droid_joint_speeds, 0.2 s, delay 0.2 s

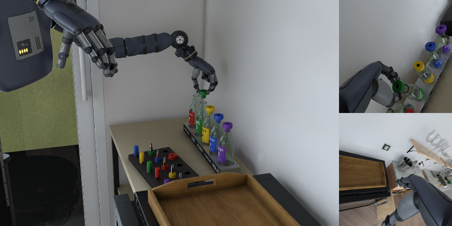R joints -7 133 23 126 101 -51 57, 456 -255 565, 0 0 -100, 100 0 0, 96, tips 15 -12 123, 21 106 124, 4 106 125, -13 107 122, -28 104 102. L joints -7 52 28 77 60 -62 -21, 435 652 227, 0 0 -100, -98 -17 0, 26, tips 15 -25 124, 23 -65 125, 6 -66 125, -10 -43 56, -22 -42 51. Torso joints 898. Base. Camera 939 -1048 819, -33 87 -36, 93 36 0

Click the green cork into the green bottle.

[0.01, -0.01, -0.01, 0.00, 0.00, 0.00, 0.00, 0.00, 0.000, 0.000, 0.000, 0.000, 0.000, 0.000, 0.000, 0.000, 0.000, 0.000, 0.000, 0.000, 0.000, 0.000, 0.000, -0.01, -0.03, -0.01, 0.00, -0.02, 0.03, -0.01, 0.88, 0.000, 0.000, 0.000, 0.000, 0.000, 0.000, 0.000, 0.000, 0.000, 0.000, 0.000, 0.000, 0.000, 0.000, 0.000, 0.000, 0.000, 0.000, 0.00]
